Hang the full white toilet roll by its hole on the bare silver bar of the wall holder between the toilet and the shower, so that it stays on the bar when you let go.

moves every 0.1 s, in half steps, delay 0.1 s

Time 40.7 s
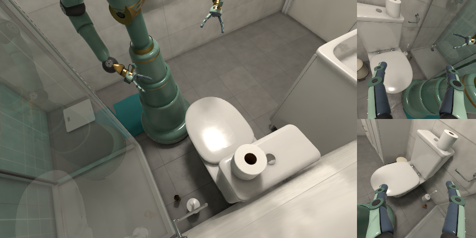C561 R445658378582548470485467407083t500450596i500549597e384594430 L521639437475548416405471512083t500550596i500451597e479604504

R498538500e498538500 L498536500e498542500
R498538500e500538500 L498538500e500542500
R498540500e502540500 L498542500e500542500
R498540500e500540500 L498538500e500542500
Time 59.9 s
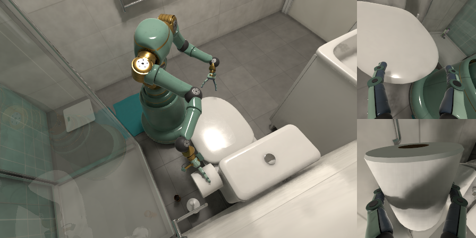C561 R504704286551554433476584549083t500450596i500549596e494680377 L521747437475548416405471512083t500550596i500451597e480716508

hold
hold
Rt500521504
hold
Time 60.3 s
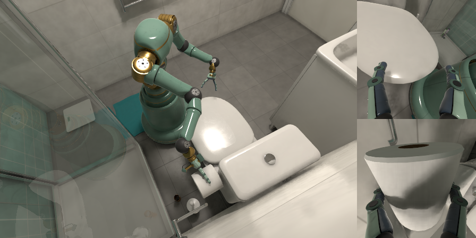C561 R504705286551554433476584550083t500450596i500549596e494680377 L521747437475548416405471512083t500550596i500451597e480716508

R500496500
R509496495500502500500
R519496491499504502500
R523496484499504502500
R523498478499504502500
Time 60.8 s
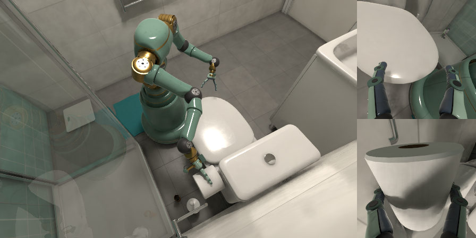C561 R507704285549554432476583550083t500450596i500549596e495679376 L521747437475548416405471512083t500550596i500451597e480716508

R521498468
R520496461
R519496458
R517498462
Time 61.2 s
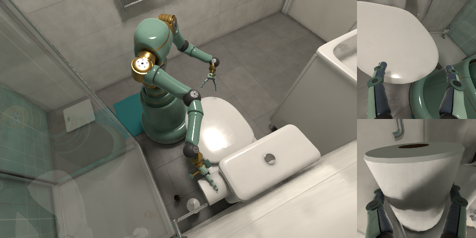C561 R512704277548555431477583550083t500451596i500549596e492677368 L521747437475548416405471512083t500550596i500451597e480716508

R514498469
R510498478
R501496483
R491496485
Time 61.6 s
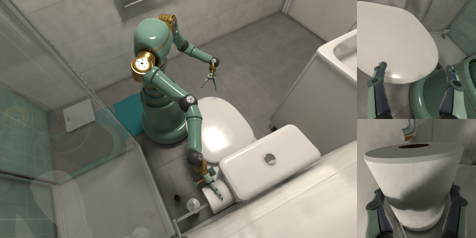C561 R515704270548555431477583550083t500451596i500549596e488675362 L521747437475548416405471512083t500550596i500451597e480716508

R482496487
R475498488
R459498484
R446498478
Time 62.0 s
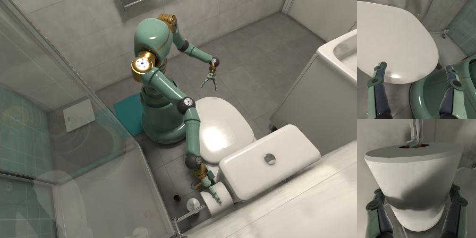C561 R511704267548555431477583550083t500451596i500549596e485675359 L521747437475548416405471512083t500550596i500451597e480716508

R437498474
R435498473
R434496470
R438496472
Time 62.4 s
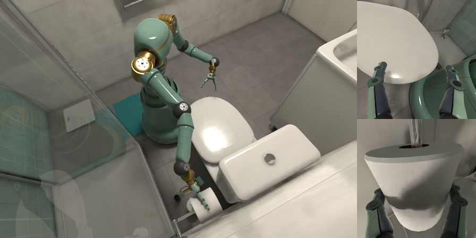C561 R498705261548555431477583550083t500451596i500549596e478676352 L521747437475548416405471512083t500550596i500451597e480716508

R448502479
R462508487
R478514495
R494516499
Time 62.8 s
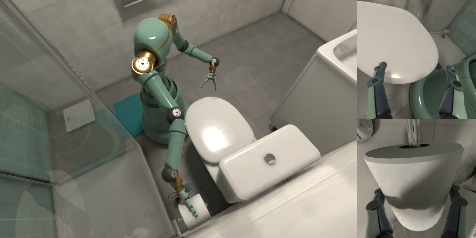C561 R488706256548555431477583550083t500451596i500549596e472676348 L521747437475548416405471512083t500550596i500451597e480716508

R499512502
hold
hold
Rt500516504i500477504
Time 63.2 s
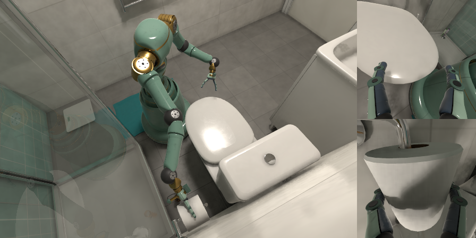C561 R488709256548555431477583550083t500451596i500549596e471677348 L521747437475548416405471512083t500550596i500451597e480716508

Rt500505502i500493502
Rt500499500i500501500
Rt500497499i500503499
Rt500496498i500505498
Rt500490494i500510494
Rt500492495i500510493
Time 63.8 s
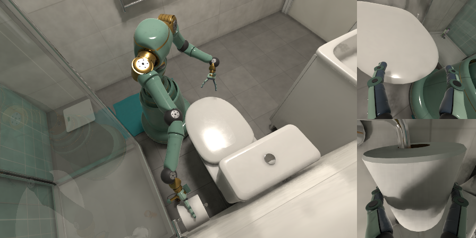C561 R488709256548555431477583550083t500444593i500555594e471677348 L521747437475548416405471512083t500550596i500451597e480716508

Rt500496497i500505496
Ri500501499
Ri500499501
R498496505t500498498i500502499
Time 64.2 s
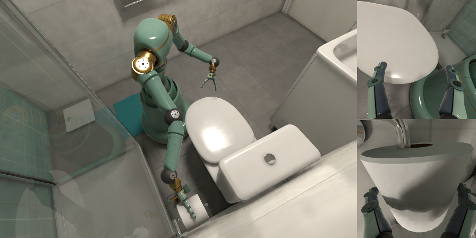C561 R488709256548555431477583550083t500440590i500560590e471677348 L521747437475548416405471512083t500550596i500451597e480716508

R493490521
R488484541
R488480565
R489480583
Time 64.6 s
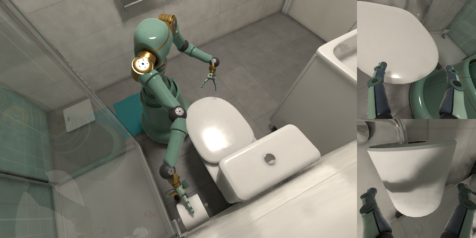C561 R486706264548555431477583550083t500438588i500562589e479679355 L521747437475548416405471512083t500550596i500451597e480716508

R494486590
R501494586
R503498567
R502500545
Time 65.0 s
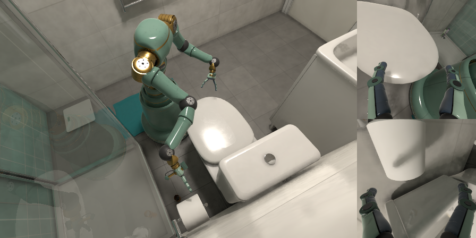C561 R486705281548555431477583550083t500438588i500562589e490681369 L521747437475548416405471512083t500550596i500451597e480716508

R498500523
R499498508
hold
hold
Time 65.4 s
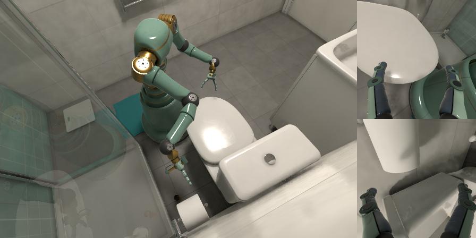C561 R486705284548555431477583550083t500438588i500562589e491682371 L521747437475548416405471512083t500550596i500451597e480716508

hold
hold
hold
hold
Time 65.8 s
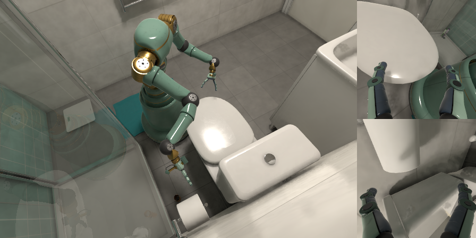C561 R486705284548555431477583550083t500438588i500562589e491682371 L521747437475548416405471512083t500550596i500451597e480716508

hold
hold
hold
hold
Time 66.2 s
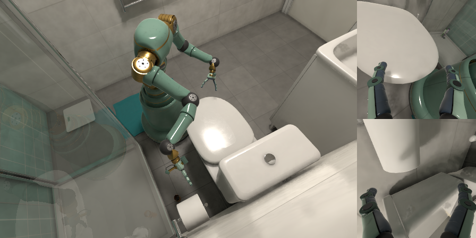C561 R486705284548555431477583550083t500438588i500562589e491682371 L521747437475548416405471512083t500550596i500451597e480716508

done
